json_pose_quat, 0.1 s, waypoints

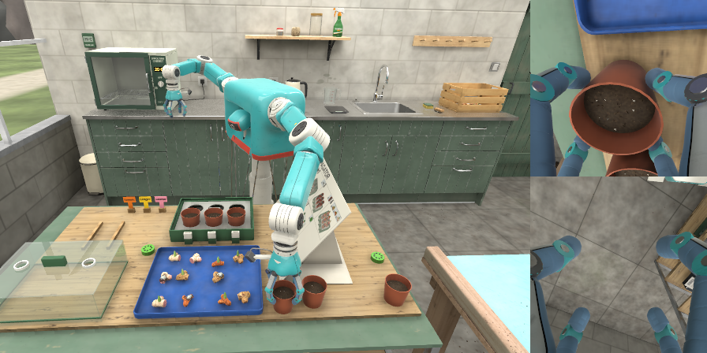R 327 -395 246, 0 -1 -100, 64 77 0, 80, tips 0 -46 123, 46 0 123, 0 47 123, -47 0 123. L 328 798 62, 6 13 -99, 29 -95 -11, 61, tips 0 37 124, 38 0 123, 0 -38 123, -37 0 123. Base. Camera 646 1293 692, -41 -79 -45, -89 45 2
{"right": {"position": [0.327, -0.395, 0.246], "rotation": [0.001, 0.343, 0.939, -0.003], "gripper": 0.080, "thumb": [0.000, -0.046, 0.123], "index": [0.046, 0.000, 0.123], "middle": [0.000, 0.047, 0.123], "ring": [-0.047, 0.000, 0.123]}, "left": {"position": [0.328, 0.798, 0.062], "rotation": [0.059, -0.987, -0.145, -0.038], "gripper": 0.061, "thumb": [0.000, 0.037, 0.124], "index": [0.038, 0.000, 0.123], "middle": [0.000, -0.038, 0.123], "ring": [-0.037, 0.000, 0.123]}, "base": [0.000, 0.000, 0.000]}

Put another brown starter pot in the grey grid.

{"right": {"position": [0.327, -0.395, 0.247], "rotation": [0.006, 0.339, 0.941, 0.001], "thumb": [0.000, -0.047, 0.123], "middle": [0.000, 0.046, 0.123], "ring": [-0.046, 0.000, 0.123]}, "left": {"position": [0.328, 0.798, 0.061], "rotation": [0.056, -0.988, -0.141, -0.039], "gripper": 0.046, "thumb": [0.000, 0.032, 0.121], "index": [0.030, 0.000, 0.121], "middle": [0.000, -0.030, 0.121], "ring": [-0.029, 0.000, 0.121]}}
